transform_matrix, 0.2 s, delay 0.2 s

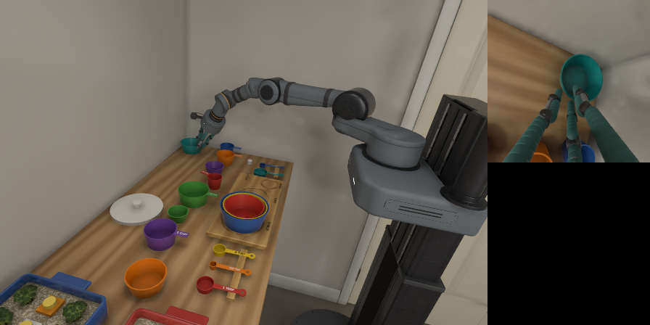R 783 -371 51, 46 -24 -85, 75 -40 52, 28. Base. Camera 315 812 608, 18 -88 -45, -97 -24 9
matrix: 0.467 0.754 0.462 0.783 0.884 -0.402 -0.237 -0.371 0.007 0.520 -0.854 0.051; gripper: 0.028
base: 0.000 0.000 0.000

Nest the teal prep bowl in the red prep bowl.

matrix: 0.467 0.753 0.464 0.784 0.884 -0.402 -0.239 -0.371 0.006 0.522 -0.853 0.049; gripper: 0.000
